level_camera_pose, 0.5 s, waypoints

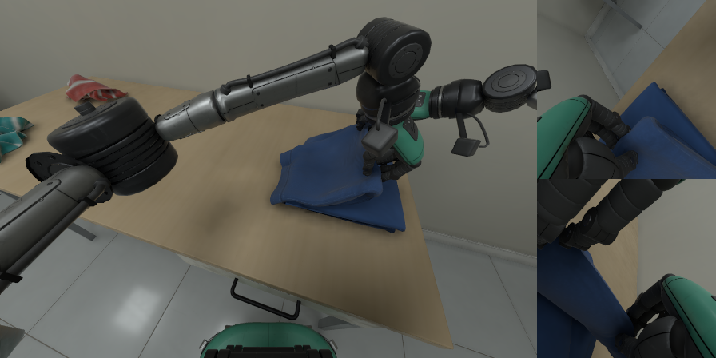R 257 266 407, -7 86 51, -92 -25 30, 3, tips 14 42 122, 16 61 126, 3 58 126, -12 52 121, -28 54 110. L 205 264 251, -9 95 30, -94 -19 30, 0, tips 16 -45 122, 22 -62 126, 3 -59 126, -13 -54 122, -28 -54 109. Base. Head 0 35. Camera 1196, 0 75 66, 100 0 0
R564567352493586551408475530003t500500500i500500500m500500500r500500500l500500500 L551566313491595530406481530000t500500500i500500500m500500500r500500500l500500500 B500500500 E500500

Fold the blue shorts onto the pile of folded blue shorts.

R574573349486583554410466529000t505529485i503478491m501489495r500500501 L561572310493595529406484530000t503474486i498522491m502511495r500502499
